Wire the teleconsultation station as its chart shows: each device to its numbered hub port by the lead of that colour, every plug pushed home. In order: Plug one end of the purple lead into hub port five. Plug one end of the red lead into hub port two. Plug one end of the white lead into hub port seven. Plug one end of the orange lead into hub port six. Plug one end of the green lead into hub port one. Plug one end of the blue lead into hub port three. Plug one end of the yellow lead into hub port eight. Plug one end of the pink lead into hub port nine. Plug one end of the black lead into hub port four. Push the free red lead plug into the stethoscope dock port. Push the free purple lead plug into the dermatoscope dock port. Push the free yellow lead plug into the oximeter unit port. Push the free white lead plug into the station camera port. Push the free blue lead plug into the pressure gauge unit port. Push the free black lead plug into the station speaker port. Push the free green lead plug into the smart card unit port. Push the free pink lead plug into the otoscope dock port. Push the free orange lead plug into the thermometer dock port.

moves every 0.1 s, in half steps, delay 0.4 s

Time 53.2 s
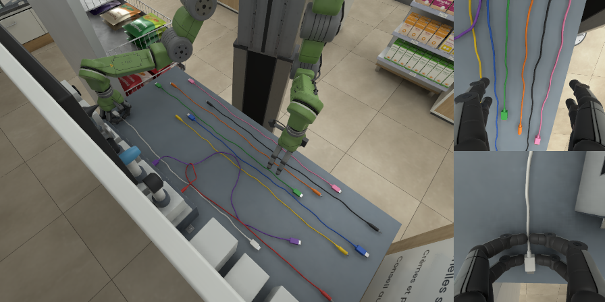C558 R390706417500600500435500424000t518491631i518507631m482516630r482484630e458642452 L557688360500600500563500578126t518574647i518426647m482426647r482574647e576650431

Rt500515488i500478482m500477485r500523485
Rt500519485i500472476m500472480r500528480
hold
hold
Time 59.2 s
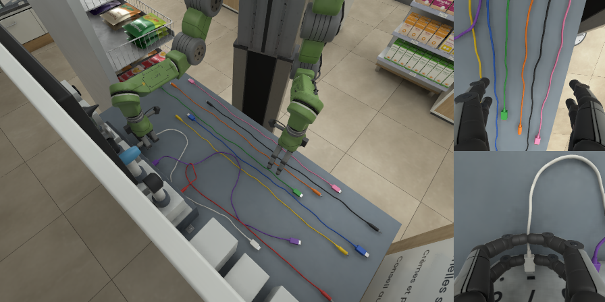C558 R427699382500600500571500429000t518492631i518504630m482513630r482485630e470641445 L557688360500600500563500578126t518574647i518426647m482426647r482574647e576650431

hold
hold
hold
R493496495
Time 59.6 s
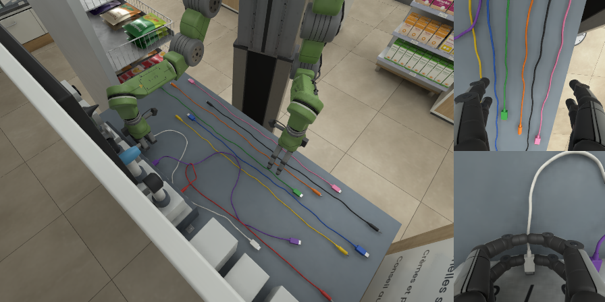C558 R425699380500600501572500431000t518492631i518504630m482513630r482485630e469640443 L557688360500600500563500578126t518574647i518426647m482426647r482574647e576650431

R491494492
R488494489
R487494487
R486492486
R484492487
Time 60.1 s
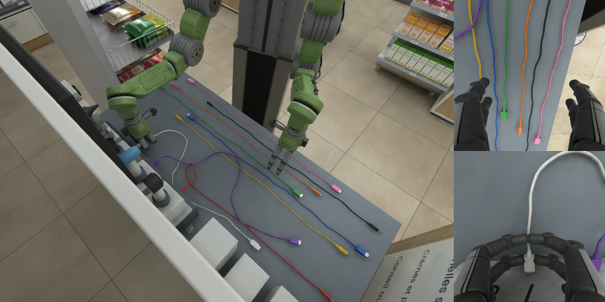C558 R425699380500600501572500431000t518492631i518504630m482513630r482485630e468640443 L557688360500600500563500578126t518574647i518426647m482426647r482574647e576650431

R490496490
R490494490
Rr500530478
hold
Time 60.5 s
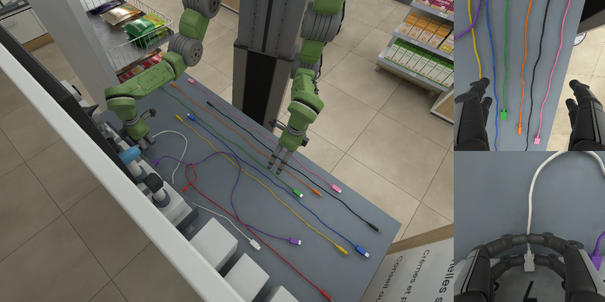C558 R424699379500600501572501431000t518492631i518504630m482513630r482485630e467639441 L557688360500600500563500578126t518574647i518426647m482426647r482574647e576650431

hold
R496496498
R504498505
R504498505i500472475
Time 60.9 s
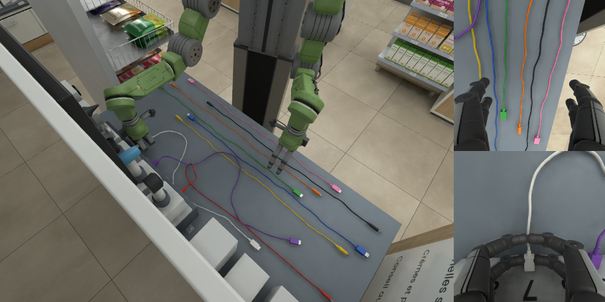C558 R424699378500600501572500430000t518492631i518504630m482513630r482486630e467639441 L557688361500600500563500578126t518574647i518426647m482426647r482574647e576650431

R504498505
hold
hold
Rm500471478
Ri500473476m500472479r500528479
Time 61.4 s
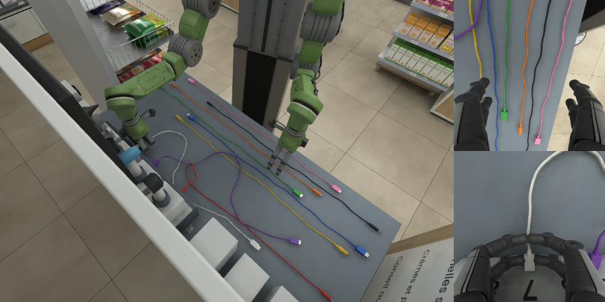C558 R424699379500600501572501431000t518492631i518504630m482514630r482486630e468640442 L557688360500600500563500578126t518574647i518426647m482426647r482574647e576650431

R503500503t501511490i500484486m500480487r500520487
R501500502t501498497i500503497m500495497r500505497
Rt500490499i500514500m500504500r500496500
Rt500489500i500515501m500506500r500495500
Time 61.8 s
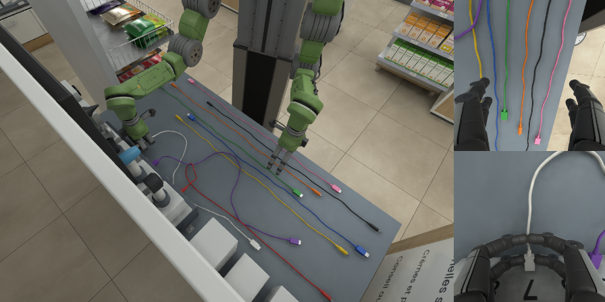C558 R424698379500600501572501431000t518492631i518504630m482514630r482486630e468640442 L557688360500600500563500578126t518574647i518426647m482426647r482574647e576650431

Rm500506500
Rt500497500i500505500m500503500
R501494502i500501500
R503484503t500501500m500499500r500501500
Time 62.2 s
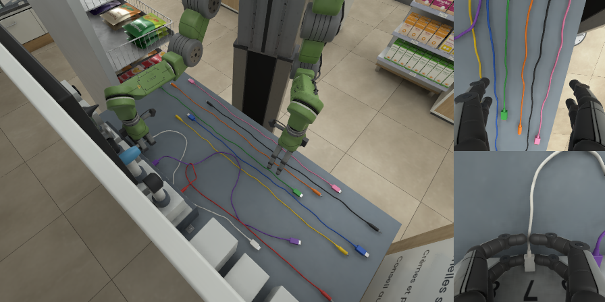C558 R424699379500600501572501431009t518486630i518511629m482515630r482484630e468640442 L557688360500600500563500578126t518574647i518426647m482426647r482574647e576650431

R505474506r500501500
R509462511i500499500
R510454518500504500500t500499500i500501500m500501500r500499500
R505458537500516500500i500501500
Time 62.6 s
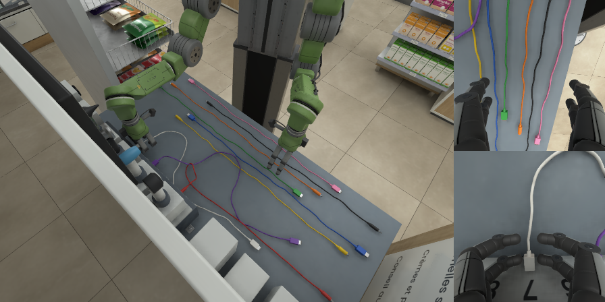C558 R424698379500600501572500431022t518481630i518519630m482519630r482481631e468640442 L557688360500600500563500578126t518574647i518426647m482426647r482574647e576650431

R496472558500530500500
R489486571500536500500
R485494577502538499500
R484498578502538499500
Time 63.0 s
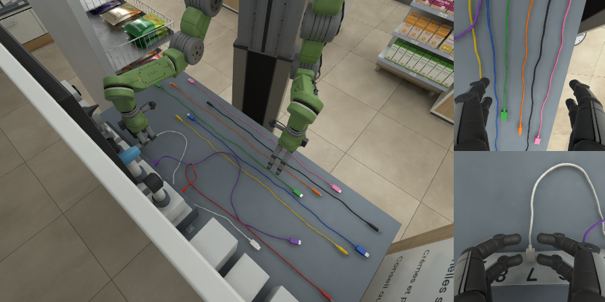C558 R425690381500600500570500429022t519481630i518519631m482519630r482481631e469639443 L557688360500600500563500578126t518574647i518426647m482426647r482574647e576650431

R484500578502538499500
R484500578500538500500
R482498576501538502500
R482498576503538500500
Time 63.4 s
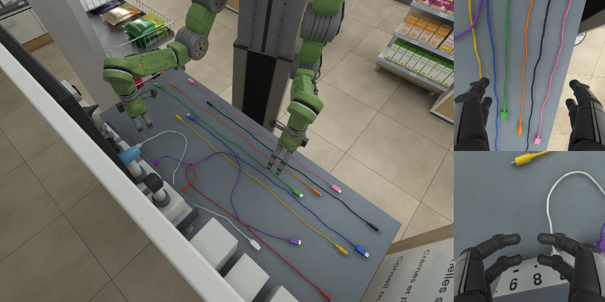C558 R423687396500600500550500413023t519480630i518520631m482520630r482481631e472640452 L557688360500600500563500578126t518574647i518426647m482426647r482574647e576650431

R484496578502538499500
R484496578500538500500e519496520
R485496577501538502500e518496516
R485496577503538500500e516498513
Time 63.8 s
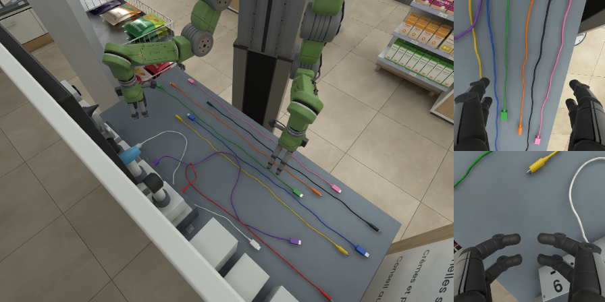C558 R419687412500600500524500403023t519480630i518520631m482520630r482481631e477642459 L557688360500600500563500578126t518574647i518426647m482426647r482574647e576650431

R485496577503538500500e512500508
R484496578502538499500e511498507
R484496572500536500500
R488496561501530502500
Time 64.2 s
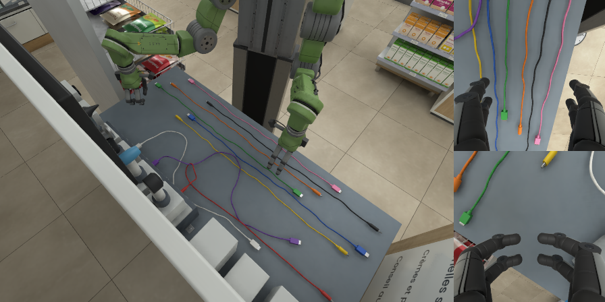C558 R415686428500600499495499400023t519480630i518520631m482520630r482481631e481641464 L557688360500600500563500578126t518574647i518426647m482426647r482574647e576650431

R493498545503520500500
R496498524503510500500
hold
hold
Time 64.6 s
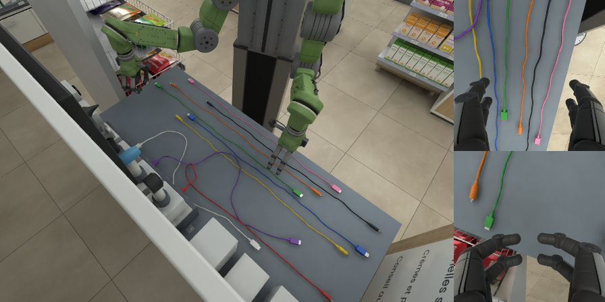C558 R411685444500600499469499405023t519480630i518520631m482520630r482481631e483641465 L557688360500600500563500578126t518574647i518426647m482426647r482574647e576650431

R502498499500500500500
B500504500
R501500502 B501515500
B501528500
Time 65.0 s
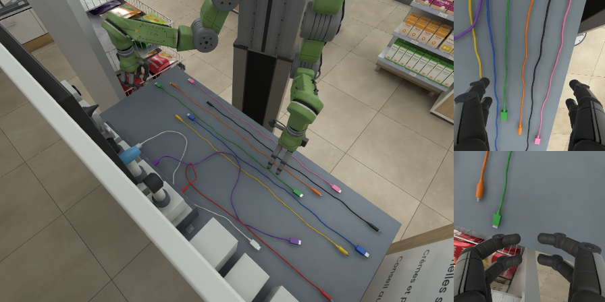C558 R410685448500600500463500407023t519480630i518520631m482520630r482481631e483641465 L557688360500600500563500578126t518574647i518426647m482426647r482574647e576650431

B501540500
B502550501
B502556501
B502558501
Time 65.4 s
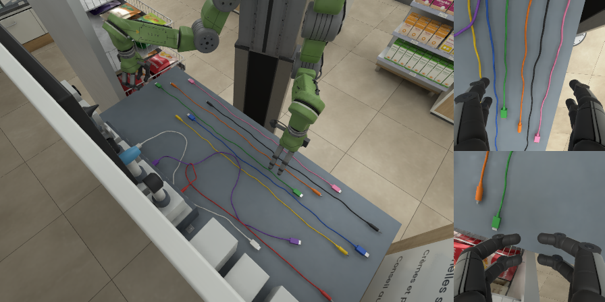C558 R413686447501600500462500407023t519480630i518520631m482520630r482481631e485641464 L559688359501600500563500578126t518574647i518426647m482426647r482574647e578650430

B502557500
B502553500
B502545500
B501534501
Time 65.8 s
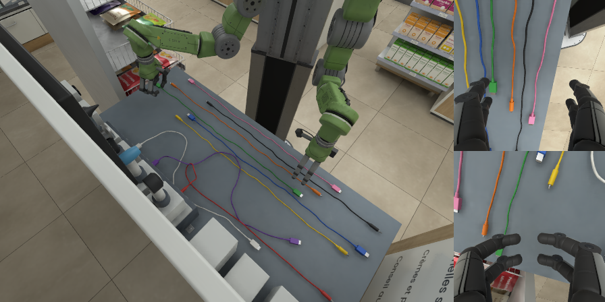C558 R434685437500600500463500407023t519480630i518520631m482520630r482481631e504641456 L581688349500600500562500578126t518574647i518426647m482426647r482574647e596650421

B501521501
R494502505
hold
hold
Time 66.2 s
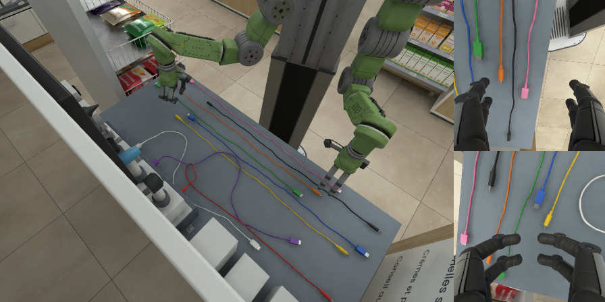C558 R453685427500600500463500407023t519480630i518520631m482520630r482481631e523641446 L600688340499600500562500578126t518574647i518426647m482426647r482574647e616650412

hold
hold
hold
hold
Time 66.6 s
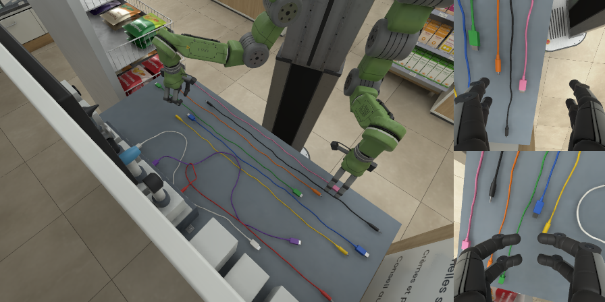C558 R455685426500600500463500407023t519480630i518520631m482520630r482481631e528641443 L602688339500600500562500578126t518574647i518426647m482426647r482574647e621650409

hold
hold
hold
R491504536500510500500
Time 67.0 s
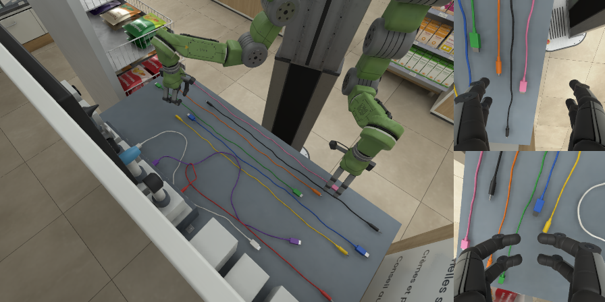C558 R455685426500600500463500407023t519480630i518520631m482520630r482481631e528641444 L602688339500600500562500578126t518574647i518426647m482426647r482574647e621650409

R485508570500520500500
R480510592500526500500
R477512601500530500500
R477520601500532500500
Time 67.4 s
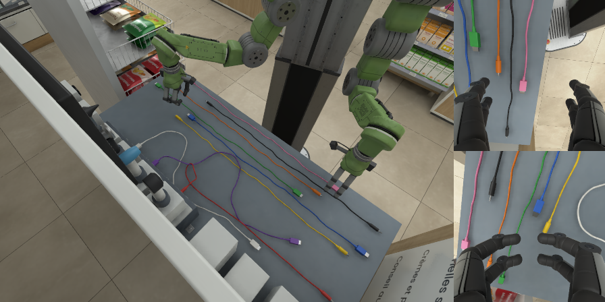C558 R455685427500600500462500407023t519480630i518520631m482520630r482481631e528641444 L602688339500600500562500578126t518574647i518426647m482426647r482574647e621650409

R478530596501530502500
R481534578503524500500
R486530555503518500500
R494516531501510502500
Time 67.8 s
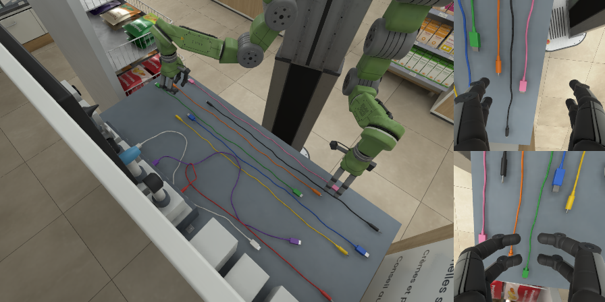C558 R450688446501600499445500417023t519480630i518520631m482520630r482481631e526642444 L602688339500600500562500578126t518574647i518426647m482426647r482574647e621650409

R499504511501504502500
hold
hold
hold
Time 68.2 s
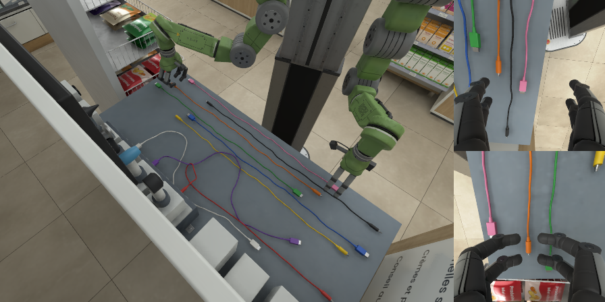C558 R446695460501600499432500427023t519480630i518520631m482520630r482481631e521643445 L602688339500600500562500578126t518574647i518426647m482426647r482574647e621650409

hold
R505514496
R508530494
R506540495
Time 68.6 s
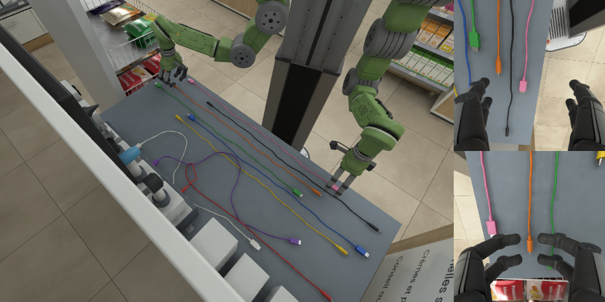C558 R446695461500600500431500427023t519480630i518520631m482520630r482481631e521643446 L602688339500600500562500578126t518574647i518426647m482426647r482574647e621650409

R506542498t500503500i500497500m500498500r500503500
R504536499t500505500i500495500m500495500r500505500
R502528499i500495500r500505500
R500514500t500503500i500495500m500495500r500505500
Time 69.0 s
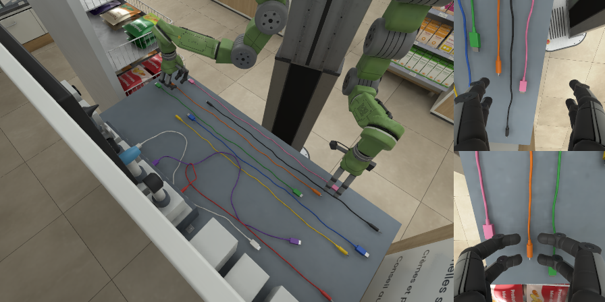C558 R447699460500600500431500427023t519480630i518520631m482520630r482481631e522644445 L602688339500600500562500578126t518574647i518426647m482426647r482574647e621650409

Rt500503500i500495500m500495500r500505500
Ri500496500r500505500
R503504500t500503500i500495500m500496500r500502500
Rt500503500i500495500m500501500r500499500
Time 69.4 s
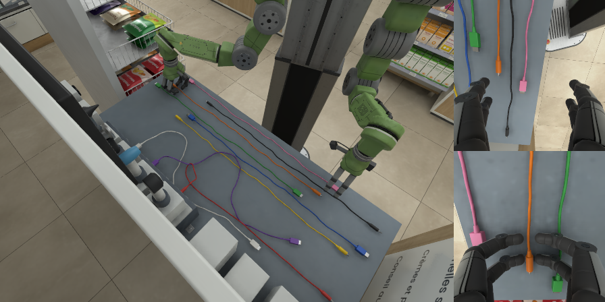C558 R447706460500600500431500427014t519485630i518515630m482515630r482485630e523645445 L602688339500600500562500578126t518574647i518426647m482426647r482574647e621650409

Rt500504500
Rt500504500i500496500
Ri500496501
Rt500504501i500496501
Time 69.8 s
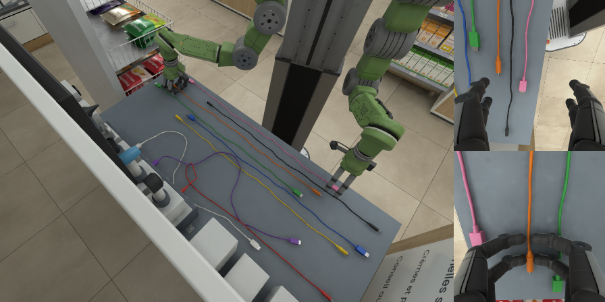C558 R447706460500600500431500427005t519488630i518510630m482513630r482488630e523645445 L603688339500600500562500578126t518574647i518426647m482426647r482574647e621650409

Ri500495500
Rt500499500i500499500
Rt500507495i500488492m500488494r500512494
R504504502t500514489i500478483m500478486r500522486
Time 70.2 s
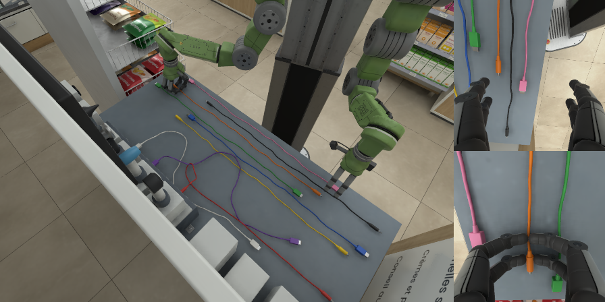C558 R447706460500600500431500427000t519491631i518507631m482514630r482487630e523645445 L602688339500600500562500578126t518574647i518426647m482426647r482574647e621650409

R504494502t500519485i500472476m500473479r500527479
R503482500m500474480
R501464502t500519485m500474481r500526480
R499454498500498500500
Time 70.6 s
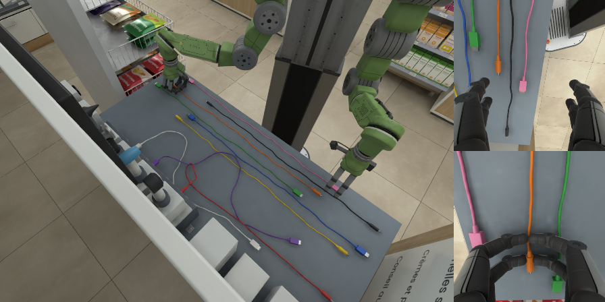C558 R447706460500600500431500427000t519492630i518506630m482511629r482489629e523645445 L602688339500600500562500578126t518574647i518426647m482426647r482574647e621650409

R486446480500486500500i500472476
R474444459500474500500
R470446447500466500500
R469454440500464500500
